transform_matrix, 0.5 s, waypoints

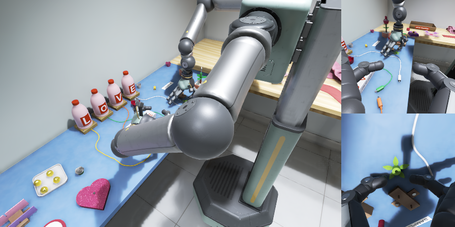R 404 -23 796, 3 5 -100, 66 75 6, 35, tips 0 -27 129, 23 103 129, 0 26 131, -23 100 131. L 350 319 993, 13 -98 -14, -99 -14 0, 46, tips 0 33 129, 23 -96 135, 0 -31 131, -23 -103 129. Base. Camera -28 801 1492, 42 -63 -65, -85 -52 -4
right matrix: -0.749 0.662 0.031 0.404 0.663 0.747 0.046 -0.023 0.008 0.055 -0.998 0.796; gripper: 0.035; thumb: 0.000 -0.027 0.129; index: 0.023 0.103 0.129; middle: 0.000 0.026 0.131; ring: -0.023 0.100 0.131
left matrix: 0.018 -0.991 0.135 0.350 -0.137 -0.136 -0.981 0.319 0.990 -0.001 -0.138 0.993; gripper: 0.046; thumb: 0.000 0.033 0.129; index: 0.023 -0.096 0.135; middle: 0.000 -0.031 0.131; ring: -0.023 -0.103 0.129
base: 0.000 0.000 0.000

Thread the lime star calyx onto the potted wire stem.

right matrix: -0.749 0.662 0.038 0.404 0.663 0.747 0.048 -0.024 0.003 0.061 -0.998 0.780; gripper: 0.036; ring: -0.023 0.103 0.129
left matrix: 0.017 -0.991 0.135 0.350 -0.138 -0.136 -0.981 0.319 0.990 -0.001 -0.139 0.993; gripper: 0.047; thumb: 0.000 0.033 0.130; index: 0.023 -0.100 0.131
